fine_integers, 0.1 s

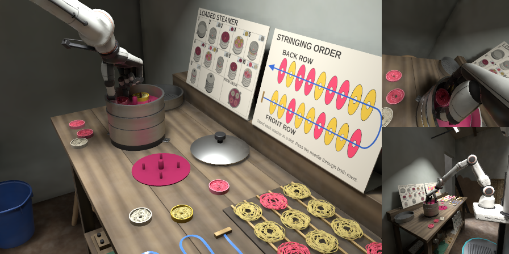R 672 120 149, 0 0 -100, 84 54 0, 40, tips 21 24 177, 21 109 178, 9 62 105, -14 57 93, -31 56 84. Base. Camera 97 -898 613, 59 67 -45, 75 -66 -1
67248,11980,14918,-15068,-27550,16,4017,2124,2384,17694,2136,10872,17807,910,6192,10492,-1375,5729,9306,-3062,5565,8445,0,0,0

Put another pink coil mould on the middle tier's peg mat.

67193,11959,16756,-15074,-27557,7,4093,2119,2275,17694,2137,10961,17806,911,6194,10505,-1378,5739,9316,-3037,5566,8449,13,18,1
